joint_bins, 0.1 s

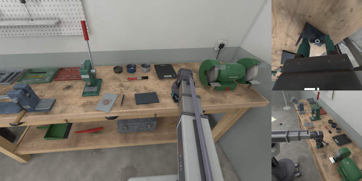R joints 16 90 90 0 -90 27, 610 -156 29, 0 0 -100, -68 -73 0, 47. Torso joints 592. Base. Camera 38 165 629, 73 -4 -68, -6 -100 0

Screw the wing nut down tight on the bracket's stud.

128 128 128 128 128 88 127 128 128 128 128
